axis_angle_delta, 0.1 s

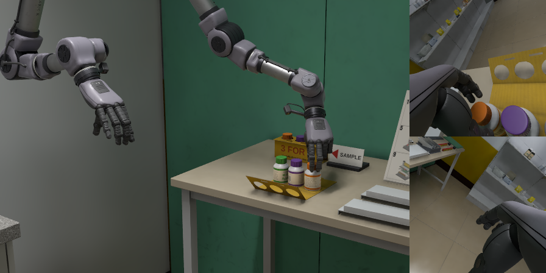R 330 -290 272, 0 0 -100, 100 0 0, 96, tips 15 -12 123, 26 105 124, 5 106 125, -16 106 122, -40 102 103. L 521 321 81, 0 0 -100, -68 73 0, 54, tips 15 -12 124, 24 -80 125, 5 -81 126, -11 -41 62, -27 -38 56. Base. Camera 1527 -1287 676, -64 72 -26, 75 66 -2

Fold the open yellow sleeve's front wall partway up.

right position: 0.0 0.0 0.0; thumb: 0.0 0.0 0.0; index: 0.0 0.0 0.0; middle: 0.0 0.0 0.0; ring: 0.0 0.0 0.0; little: 0.0 0.0 0.0
left position: 0.0 0.0 0.0; gripper: 5.5; thumb: 0.0 0.0 0.0; index: 0.0 -0.1 0.0; middle: 0.0 -0.1 0.0; ring: 0.0 0.1 0.3; little: 0.0 0.0 0.3
base: 0.0 0.0 0.0
